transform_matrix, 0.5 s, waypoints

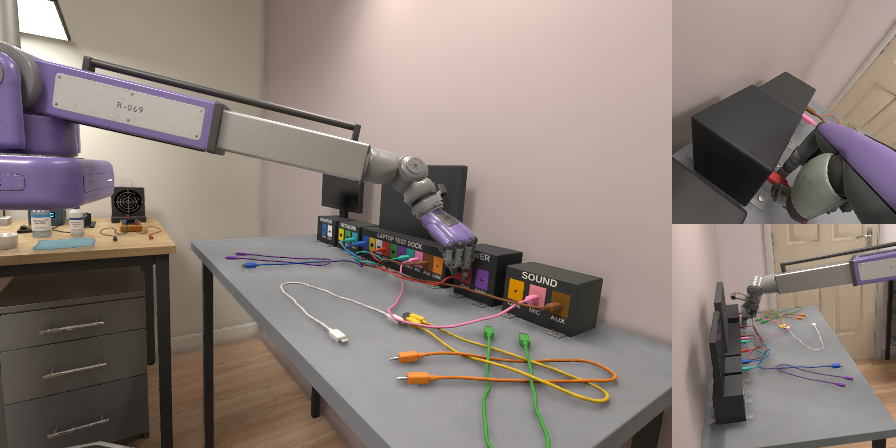R 850 -263 56, 20 9 -97, 27 -96 -3, 0, tips 14 41 122, 16 61 122, 7 33 70, -8 28 64, -17 31 56. Base. Camera 355 -847 248, 35 93 -14, 94 -34 5
matrix: 0.942 0.265 0.204 0.850 0.252 -0.964 0.090 -0.263 0.221 -0.034 -0.975 0.056; gripper: 0.000; thumb: 0.014 0.041 0.122; index: 0.016 0.061 0.122; middle: 0.007 0.033 0.070; ring: -0.008 0.028 0.064; little: -0.017 0.031 0.056
base: 0.000 0.000 0.000

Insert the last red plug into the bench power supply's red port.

matrix: 0.939 0.277 0.205 0.845 0.263 -0.960 0.096 -0.264 0.223 -0.036 -0.974 0.053; thumb: 0.017 0.058 0.115; index: 0.019 0.045 0.117; middle: 0.007 0.032 0.070; ring: -0.008 0.028 0.063; little: -0.016 0.031 0.058
base: 0.000 0.000 0.001
